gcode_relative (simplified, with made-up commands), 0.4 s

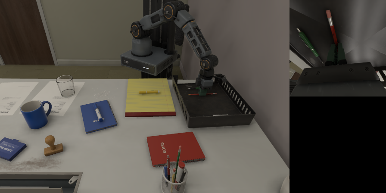R 199 522 23, 1 -1 -100, 79 62 0, 6. Camera 1138 759 629, -68 -46 -57, -56 83 0

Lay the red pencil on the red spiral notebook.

G91 G1 X5.0 Y0.2 Z64.5 A0.0 B0.0 C0.0 S0.0
